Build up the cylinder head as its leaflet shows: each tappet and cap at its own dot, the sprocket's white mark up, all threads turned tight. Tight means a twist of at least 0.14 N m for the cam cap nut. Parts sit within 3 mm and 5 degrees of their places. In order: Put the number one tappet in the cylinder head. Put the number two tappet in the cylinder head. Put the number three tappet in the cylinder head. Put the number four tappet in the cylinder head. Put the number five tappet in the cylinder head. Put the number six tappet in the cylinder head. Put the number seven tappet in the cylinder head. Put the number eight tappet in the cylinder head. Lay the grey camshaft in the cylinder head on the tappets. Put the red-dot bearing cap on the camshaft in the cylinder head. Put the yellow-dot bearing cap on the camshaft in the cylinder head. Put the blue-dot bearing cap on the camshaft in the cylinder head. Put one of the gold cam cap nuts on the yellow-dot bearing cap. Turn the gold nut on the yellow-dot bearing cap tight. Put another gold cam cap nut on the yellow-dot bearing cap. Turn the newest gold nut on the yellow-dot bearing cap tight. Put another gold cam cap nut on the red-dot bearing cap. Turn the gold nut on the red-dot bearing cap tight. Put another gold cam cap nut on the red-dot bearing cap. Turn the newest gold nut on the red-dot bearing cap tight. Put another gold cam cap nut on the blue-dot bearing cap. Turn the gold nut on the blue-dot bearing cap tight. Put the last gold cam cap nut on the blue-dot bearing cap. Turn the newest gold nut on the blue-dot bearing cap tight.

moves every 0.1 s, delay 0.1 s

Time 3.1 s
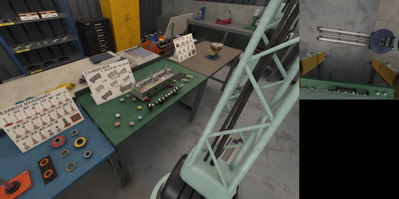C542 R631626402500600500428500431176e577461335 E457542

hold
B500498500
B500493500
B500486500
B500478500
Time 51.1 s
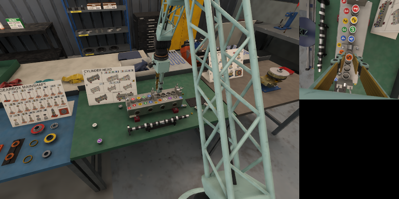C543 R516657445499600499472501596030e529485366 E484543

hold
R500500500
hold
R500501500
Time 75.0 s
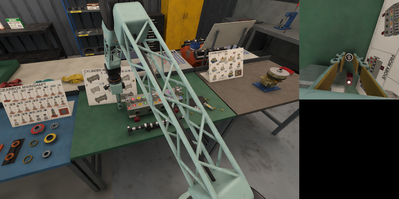C543 R438697442500600499472500596030e476521377 E484543

R500489500
R500476500
R500459500
R500446500
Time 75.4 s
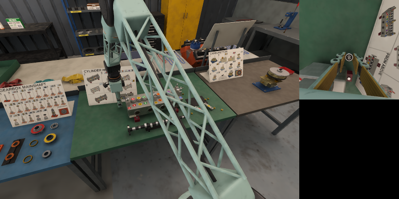C543 R438690442499600500472500596030e477517375 E484543

R501436500
R501432500
R503433501
R508434501
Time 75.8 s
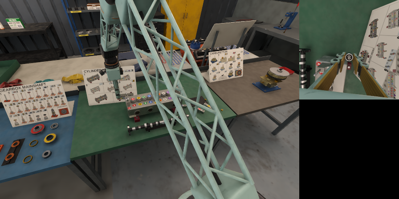C543 R439662441499600501472499596030e483501366 E484543

R520439503
R533446504
R549461506
R560478507
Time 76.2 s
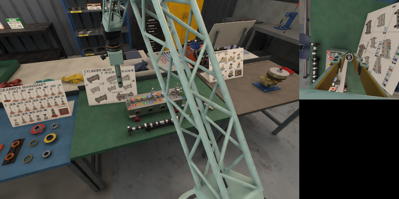C543 R449638443499600501472499596030e493487357 E484543

R567493508499500499500
R569501508
R568505508
R567507507
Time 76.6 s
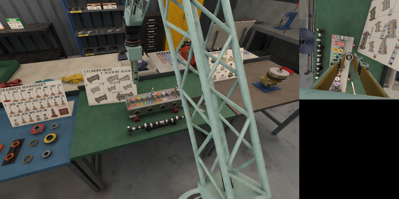C543 R477635446498600500471499596030e509481356 E484543

R567507507
R568507508
R568506508
R568506507
